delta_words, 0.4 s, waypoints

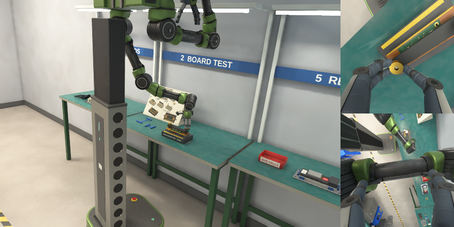R 95 -48 1478, 0 100 0, 79 0 62, 126, tips 0 -75 146, 12 74 147, -12 74 147. L 156 671 1680, 0 100 -1, -14 1 99, 21, tips 0 20 145, 12 -18 146, -12 -19 146. Base. Camera 1572, 2 32 95, 100 -6 0

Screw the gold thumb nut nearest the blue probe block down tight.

R away 1 tipaway 0 L away 1 cw 59 close 15t500493498i500504499m500506498 B500500500
